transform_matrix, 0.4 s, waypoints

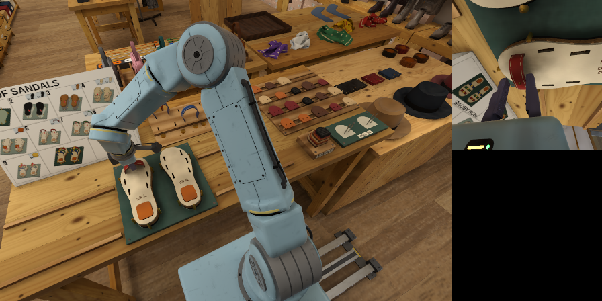R 512 246 56, 16 1 -99, -99 0 -16, 30. Base. Camera 9 151 627, 58 -28 -77, -43 -90 0
matrix: 0.004 -0.988 0.157 0.512 -1.000 -0.003 0.008 0.246 -0.008 -0.157 -0.988 0.056; gripper: 0.030
base: 0.000 0.000 0.000

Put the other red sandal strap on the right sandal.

matrix: -0.020 -0.987 0.162 0.525 -1.000 0.023 0.012 0.231 -0.016 -0.162 -0.987 0.097; gripper: 0.033
